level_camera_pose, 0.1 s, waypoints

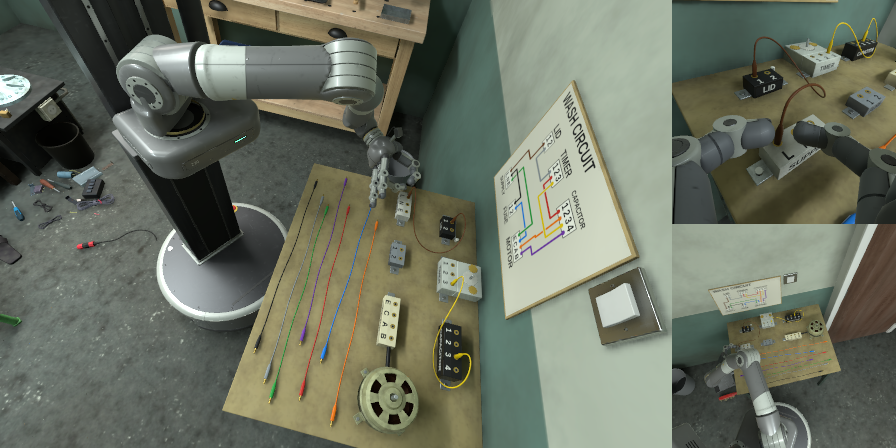R 295 693 594, 57 25 -78, -79 -7 -61, 15, tips 0 -20 158, 30 123 158, 0 18 160, -30 124 158. Base. Camera 760, 9 84 54, 99 -11 0
R574673398557525422421493439015t500500500i500500500m500500500r500500500 B500500500

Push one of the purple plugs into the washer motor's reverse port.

R566662406548540422417493445015i500501499m500501500r500501499
